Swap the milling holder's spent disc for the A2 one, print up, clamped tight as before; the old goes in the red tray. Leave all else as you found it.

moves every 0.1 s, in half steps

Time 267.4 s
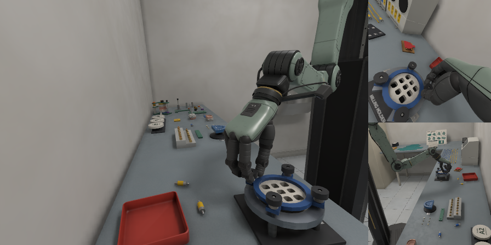C515 R534556339500600500415500447014t525539648i531574650m507571649r487549571e623512412

R500500500500442500500
R501500498500440500500t493527490m500492497r500501498
R502498497500438500500
R502500497501438498500t491527489m501494497r500502499
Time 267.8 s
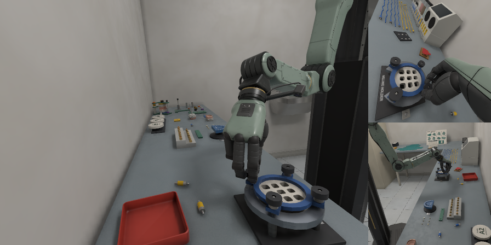C515 R533556339499600500446500416013t525540648i531575650m507569649r487550569e618511412

R501500498501436498500
R501500498501434498500t495523492i498487496
R500500500500454500500t502509497i499495498m500494498r500499500
R500500500499482497500t506500500i499502500m499497499
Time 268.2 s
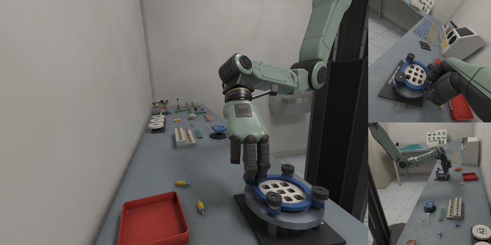C515 R533556339499600499487499401015t518539648i532574650m508573649r487552568e609508410

R500500500501496498500t506500500
Rt504500500i499502500m499499499
R503500499t502500500i500501500
Rt501499500i500502500m500501500
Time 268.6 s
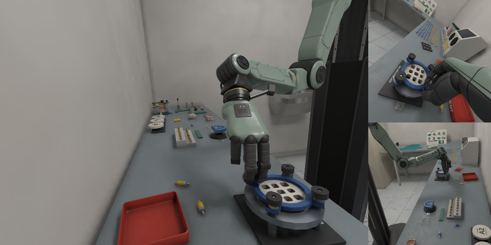C515 R533556339500600500489500401019t523537649i532577650m506573649r487551568e608508409

Rt500495500i500506500m501507500r500499503
Rt498492500i499507500m501510501r500499506
Ri499504500m502510501r500498508
Rt497497500i499500500m501504501r500499507
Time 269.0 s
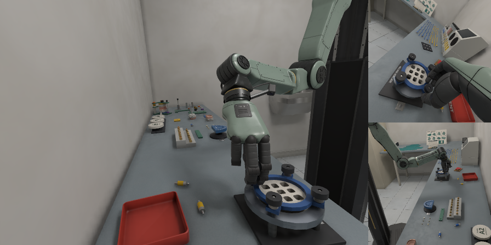C515 R534556339500600500489500401034t521530649i531583650m508583650r487549575e608508409

Rt498500500m501500500r500499505
Ri500499500r500500503
Rr500500502
hold
hold
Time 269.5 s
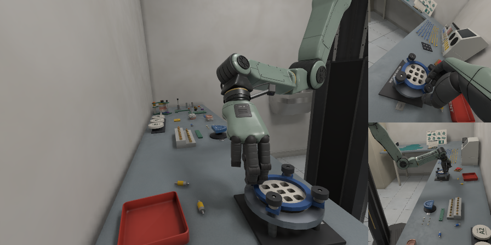C515 R534556339500600500489500401033t520530649i530582650m508582650r487549579e608508409

R500484500
R501468498500504500500
R502468485500526500500
R504476472501550498500
